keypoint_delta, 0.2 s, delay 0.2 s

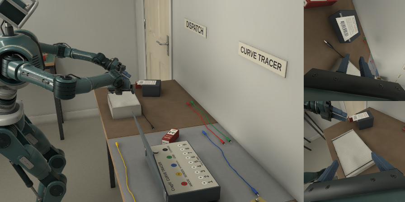R -175 634 1674, 8 64 77, 99 1 -11, 100. L -167 653 1959, 82 53 -23, 35 -77 -53, 30. Base. Camera 785, -1 38 92, 100 3 0

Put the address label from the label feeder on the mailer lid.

R500500500 L502501538515487531506496504 B500500500
